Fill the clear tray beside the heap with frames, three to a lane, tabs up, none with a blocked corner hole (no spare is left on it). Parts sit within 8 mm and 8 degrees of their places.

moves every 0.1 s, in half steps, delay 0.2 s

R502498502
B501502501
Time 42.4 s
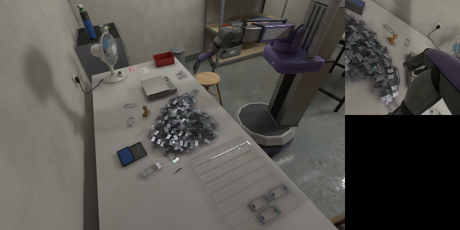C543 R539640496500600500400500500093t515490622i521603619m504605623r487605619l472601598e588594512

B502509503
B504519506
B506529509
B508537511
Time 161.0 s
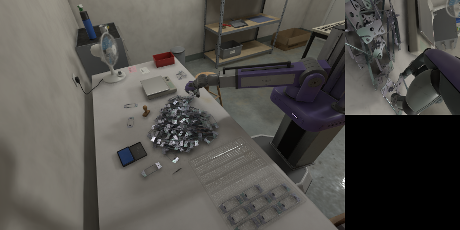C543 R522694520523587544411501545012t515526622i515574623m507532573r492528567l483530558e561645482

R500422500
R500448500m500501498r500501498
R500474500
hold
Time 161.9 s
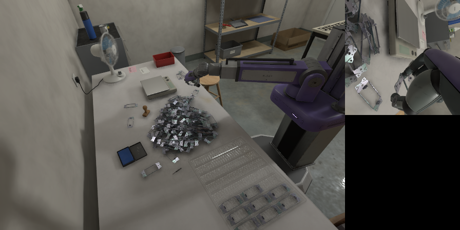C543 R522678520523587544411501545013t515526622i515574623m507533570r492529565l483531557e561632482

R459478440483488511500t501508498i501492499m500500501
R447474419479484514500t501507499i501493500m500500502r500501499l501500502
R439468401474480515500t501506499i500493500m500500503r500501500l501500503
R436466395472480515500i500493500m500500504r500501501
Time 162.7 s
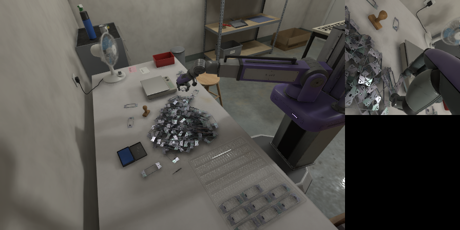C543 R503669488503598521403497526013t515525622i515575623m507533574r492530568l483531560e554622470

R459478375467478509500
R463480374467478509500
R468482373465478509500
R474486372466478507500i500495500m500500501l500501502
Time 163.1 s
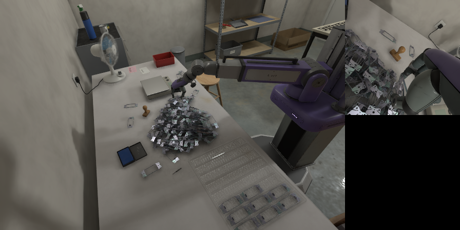C543 R495665467495600504401495514014t515525622i515575623m507533577r492530570l483531562e551619464

R481488369464478507500
R484492370464478505500
R489494367464478505500m500500501r500500499
R493498370465480503500
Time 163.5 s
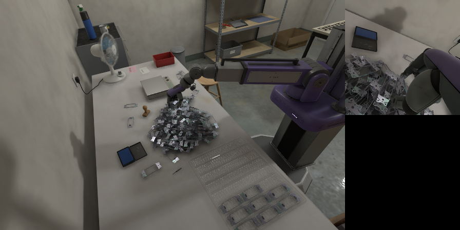C543 R489663438492597478400492500014t515525622i515575623m507533577r492530570l483531563e546619453

R497502367463480500500
R501504367464480498500
R508508367462480498500
R512512368462482496500
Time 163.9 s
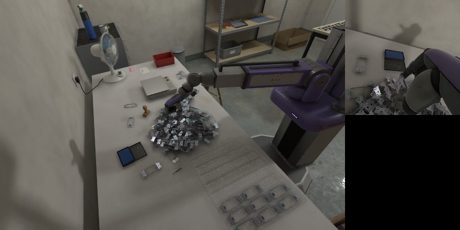C543 R488663415495591459401490490014t515525622i515575623m507533578r492530570l482531563e543622445

R515516370460484494500
R519520371461484492500
R525522370459486491500
R529528371459486489500
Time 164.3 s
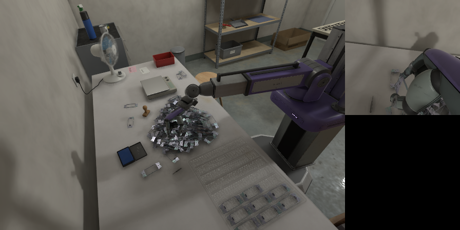C543 R490665386505577436403489480014t515525622i515575623m507533578r492530570l482531563e539632431

R533534374458488487500
R536538377459490483500
R540544378457492481500
R543550382457494479500
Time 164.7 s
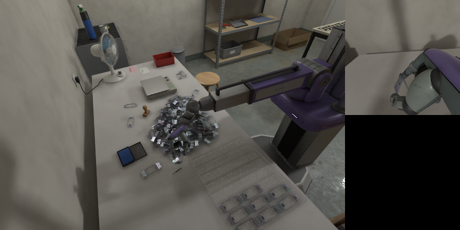C543 R496671361516557419404491475014t515525622i515575623m507533578r492530570l482531563e539645417

R540556398461496480500
R535556422467498481500
R520548461481500486500t499505499i501495500
R509540498497500493500
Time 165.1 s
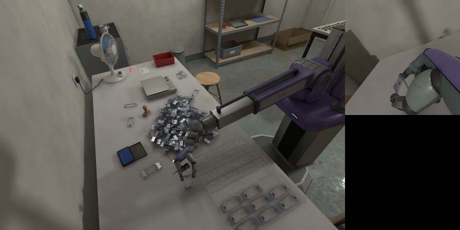C543 R504680340524532408404497473014t515525622i515575623m507533578r492530570l482531563e541662403

R499526526520500502500
R495516536541500511500
R492508537558500516500
R493508533570500519500
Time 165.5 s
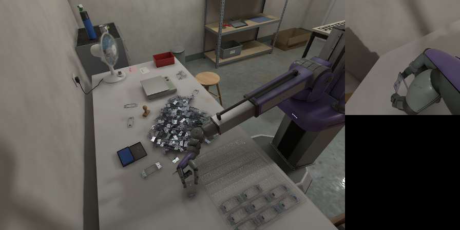C543 R504686342524540412404500474014t514526622i515575623m507533578r492530570l482531563e541664404

R494508527572500519500
R493510525573500522500
R494512521573500522500
R496516520573500522500
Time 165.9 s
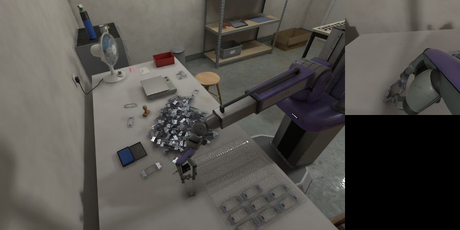C543 R503690348517577439404500474014t514525622i515575623m507533578r492530570l482531563e543650399

R499520516574500520500
R497522514573500522500
R498524512573500522500
R498522508570500519500t501505499
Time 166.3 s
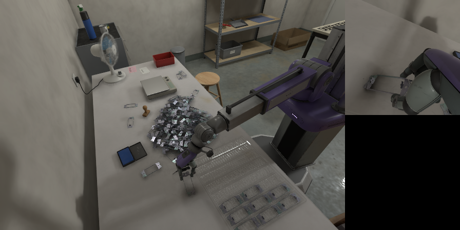C543 R501695353505598481403500474014t514526622i515575623m507533578r492530570l482531563e546644386

R502504502558500516500
R503480496543500511500
R506452491525500507500
R504438489512500502500
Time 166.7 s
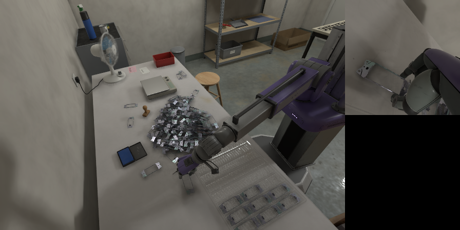C543 R500696355494598520403500474014t514525622i515575623m507533578r492530570l482531563e550644371

R504440491
R503456495
R503474496
hold
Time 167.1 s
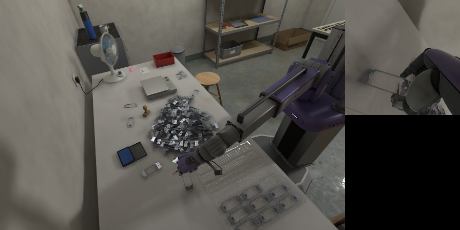C543 R501686354493597525403500474014t514525622i515575623m507533578r492530570l482531563e550635367

Rt502505499
hold
hold
hold
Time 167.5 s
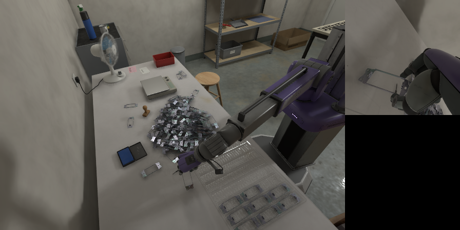C543 R501685353494597525403500474014t515525622i515575623m507533578r492530570l482531563e550634367

R502498502
R501498504
hold
hold
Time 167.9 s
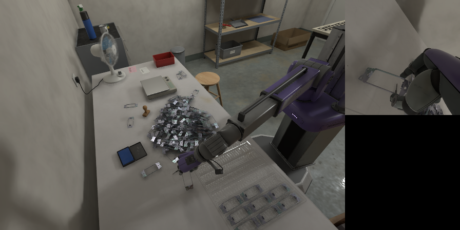C543 R501685353493597525403500474014t515525622i515575623m507533578r492530570l482531563e551635367

hold
R516494493496506499500
R536490483492512498500
R566484467486522497500
R591480458483530494500
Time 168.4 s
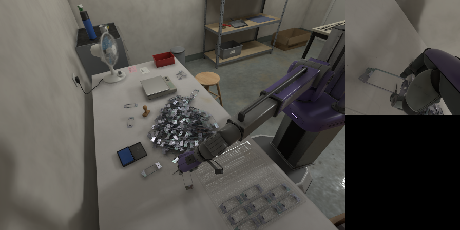C543 R503685353494597524403500476014t515525622i515575623m507533578r492530570l482531563e553634366

R610480452479538494500
R621482452477542493500
R626486457477546493500
R628488464479548494500
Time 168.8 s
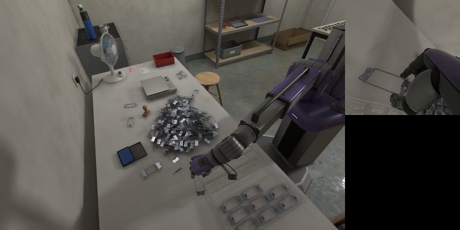C543 R520682344501599512400501496014t516525622i515575623m507533578r492530570l482531563e568630359

R631492470481550494500
R636498477483550494500
R637504488484552497500t499505499
R638508496486554499500
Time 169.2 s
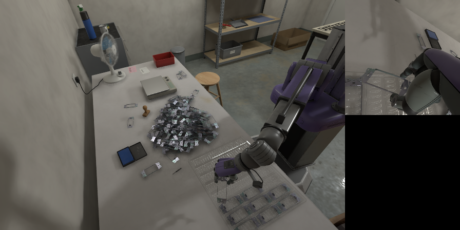C543 R545680336505600497404506527014t516525622i515575623m507533578r492530570l482531563e589629352

R637512508489556502500
R635518518493556505500
R633524530496556507500
R629528539498556510500
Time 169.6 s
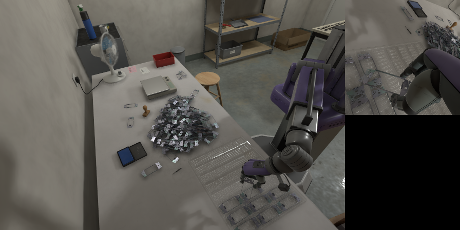C543 R571682335501599487419509558014t514525622i515575623m507533578r492530570l482531563e610631350

R620532550501552513500
R609532556503548513500
R582528548506538511500
R556518534505526507500
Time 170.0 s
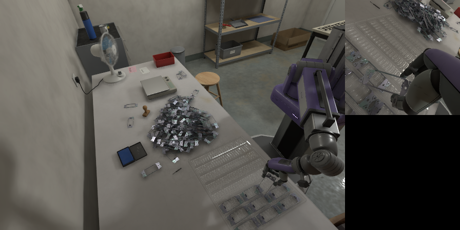C543 R594688342488598487444504583014t514525622i515575623m507533578r492530570l482531563e630637352

R529510518504514503500
Rt502505499
hold
hold
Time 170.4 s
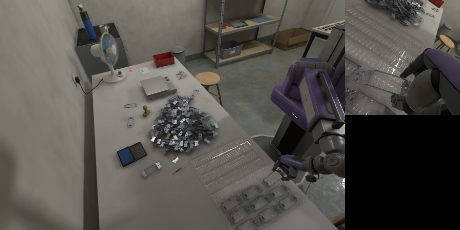C543 R604691348481598492458499591014t514525622i515575623m507533578r492530570l482531563e636640353

hold
hold
hold
R498500502
hold
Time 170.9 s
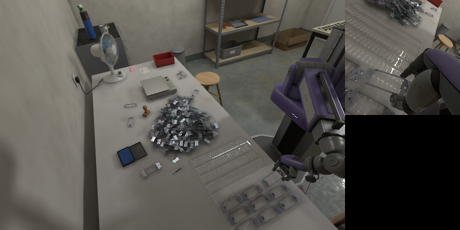C543 R604691348482598492458499591014t515525622i515575623m507533578r492530570l482531563e636640352

hold
hold
R500508502500500502500
R498518502
R498530502497500504500
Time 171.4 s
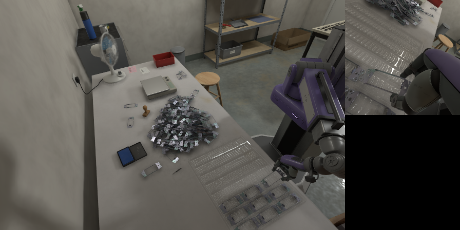C543 R604691348482598492458499591014t516525622i515575623m507533578r492530570l482531563e636641352

R500532502
R502526502t499505499
R502516502
R502508502
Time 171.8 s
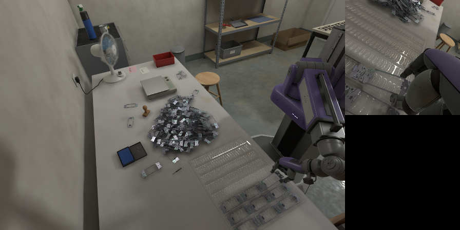C543 R603697348480598491458499591014t515525622i515575623m507533578r492530570l482531563e636646353

hold
hold
hold
R500496502t500502500i500497500r499500500
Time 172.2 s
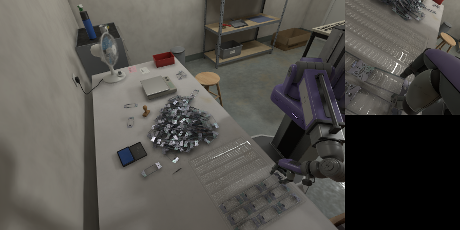C543 R604699348480598491458500591014t514525622i515575623m507533578r492530570l482531563e636647353

Rt501500500i500499500r500500501l499500500
R500496502t500499500i500501500r500500499l500500499
R500496502r500500499l501500500
Rt500499500i500502500l501500500
R500494502t500499500
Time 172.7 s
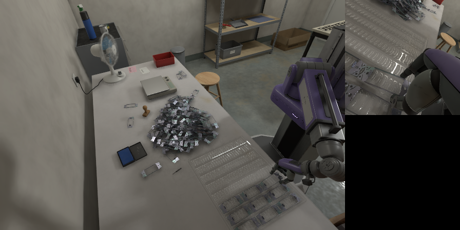C543 R604699348480598491458500591016t515524623i515576623m507533578r492530570l482531562e636647353

R500486502t500495500i500505500r500500501l500500501
R498474502t500494500i500503500m500501503r500501503l500500504
R484460507498498498500i500501500m500501505r500500505l500501506
R462452515497498493500i500498500m499501505r500500505
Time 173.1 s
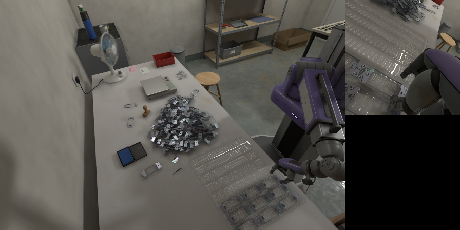C543 R604697348480598491458500591020t514521623i515579623m507533578r492530571l482531563e636645353

R431456528496498489500m499501504r499501503l500501504
R404464539497498487500m499501503r499501502
R387472550495496485500m500501503r499501502
R381476561495496485500m500501502l500500502
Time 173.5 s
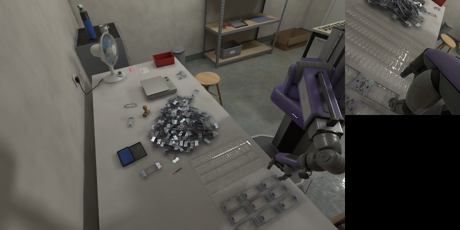C543 R597690351484598490457502590024t514518623i515578623m506534583r492530576l482532568e630638356

R379480571495496485500m500501502
R383482578495496487500m500501501
R390484583494494489500
R397484591494494491500
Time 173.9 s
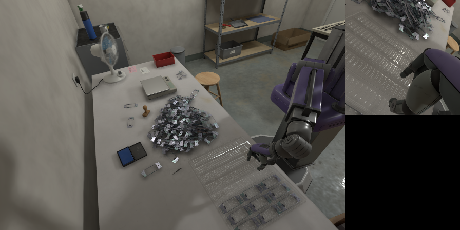C543 R576685361495599486456510589024t514517623i515578623m506535586r491531578l481532570e608632366

R402486598496494491500
R407488603495496493500
R414490609495494493500
R419490614495494495500
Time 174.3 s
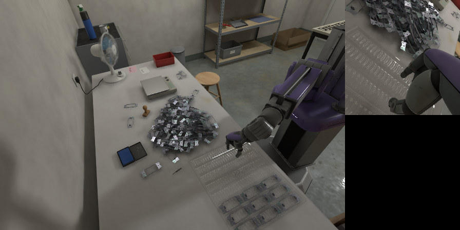C543 R556682378504598482453518587025t514517623i515578623m506536587r491531578l481532570e589628382

R426492617497494495500
R432494621497494495500
R439494624497494495500
R447494626498494498500
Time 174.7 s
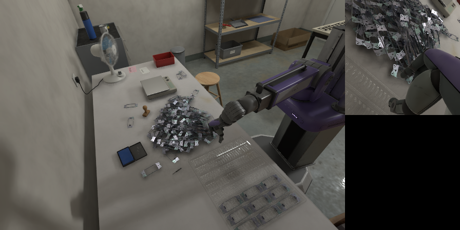C543 R539680402510597479451523584025t514517623i515578623m506536587r491531578l481532570e571626405

R452496631498496498500
R460498631498496498500
R466498634498494498500
R472500633500494500500
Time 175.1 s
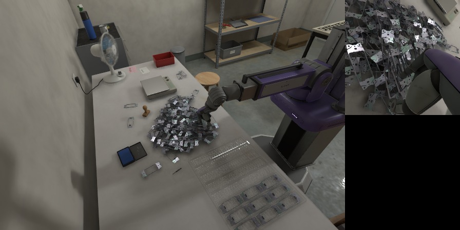C543 R529679426514596477449527581025t514517623i515578623m506536587r491531578l481532570e562625426

R477500636500494500500
R486502636502496500500
R492502637502494500500
R500504637502496498500
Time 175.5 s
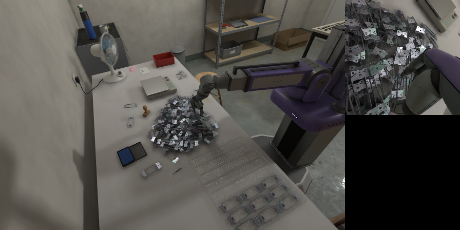C543 R524679451516596476446529579025t514517623i515578623m506536587r491531578l481532570e558625448

R504504636502494498500
R510506635
R518506637502496500500
R525506634502496500500
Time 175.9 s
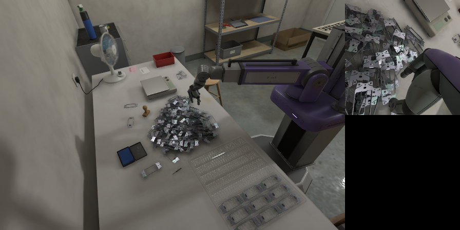C543 R523680477518596477443529577025t514517623i515578623m506536587r491531578l481532570e559625469

R529506633504496499500
R534508630504496499500
R541510627504496499500
R547510624504496499500
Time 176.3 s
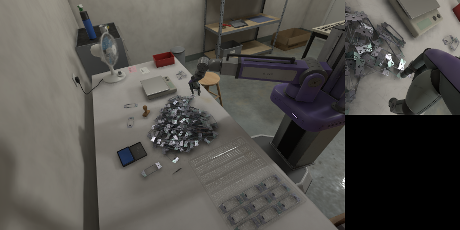C543 R527681500519596478441528576025t514517623i515578623m506536587r491531578l481532570e561626485

R549510619506496499500
R549510608
R541508586504498499500
R528504559
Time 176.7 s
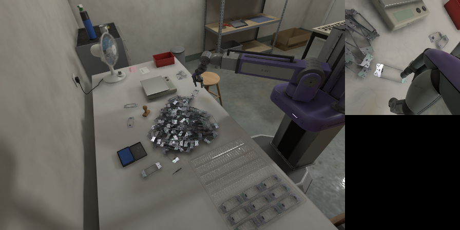C543 R537683527520596481439527575025t514517623i515578623m506536587r491531578l481532570e570628508

R514500530
hold
hold
hold
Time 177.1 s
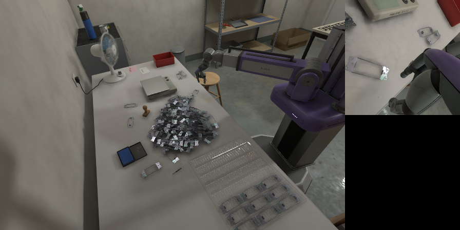C543 R542684538520596483439526575025t514517623i515578623m506536587r491531578l481532570e573629514

hold
hold
R500500498
hold
hold
R502498498
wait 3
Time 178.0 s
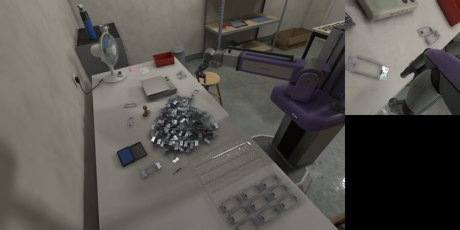C543 R542684537520596483439526575025t514517623i515578623m506536587r491531578l481532570e573629514

Rt501497500i500503500
Rt500489501i499512499
Rt500480501i500520497
Rt500477499i500521495
Rt501483498
hold
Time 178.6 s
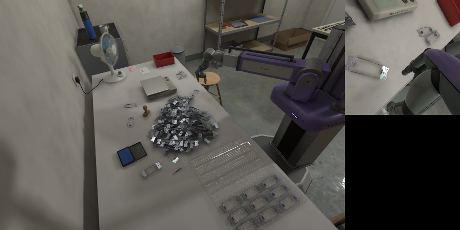C543 R542684537520596483439526575047t514503624i515593621m506536587r491531578l481532570e573629514

hold
hold
R496496499502498502500t499503500i500498500
R492494498503494505500t499507500i500495501
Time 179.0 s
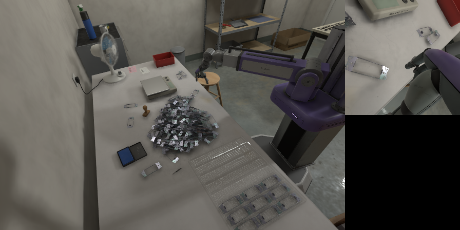C543 R542684537520596483439526575064t515491622i515603619m506536587r491531578l481532570e573629514

R484490499502490509500t500510500i500493502
R480488498504488511500t500510500i500491503
R476490497505486513500t500509497i500491500
R477494495505486513500t500511489i500489493
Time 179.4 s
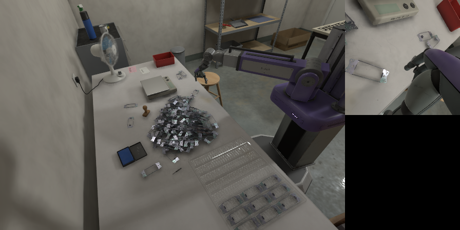C543 R539683537517598486434522572051t515500622i515596621m506536587r491531578l481532570e573628513

R475500495505484515500t500510487i500489487
R477504495505484513500t501509488i501490485
R479512492505484513500t501506494i501497493
R482518490505484513500t501506496i501496495
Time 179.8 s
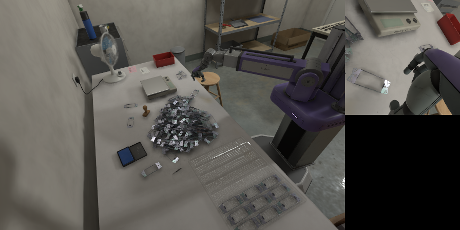C543 R534683537509599491425513565030t516513609i515581610m506536587r491531578l481532570e574630512

R484524490504486511500t500502499i500498499r500500499
R488526491504488509500t500502500i501497498m500499496r501499496l501500498
R492530490503488507500t500501500m500501500r500500499l501501500
R494532489503490507500t500503499m500501500
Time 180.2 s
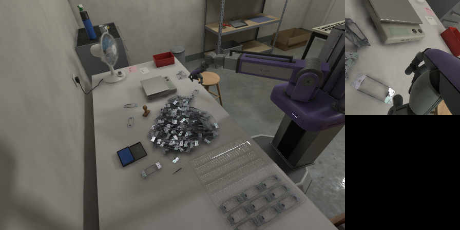C543 R531687535503600494419506558024t516518606i516578606m506536586r491531578l481532570e575635511

R496532491503492507500t500500499m500501502r500500501
R498534491501492504500i499500500m500500501
R500532492501492504500t500499500l500500501
R502530492
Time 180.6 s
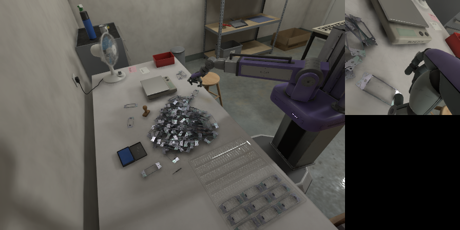C543 R529694533500600496415502552022t516519606i517577605m506537586r491531578l482533570e577641510

R504522493502496502500
R501514494
R501508496
hold
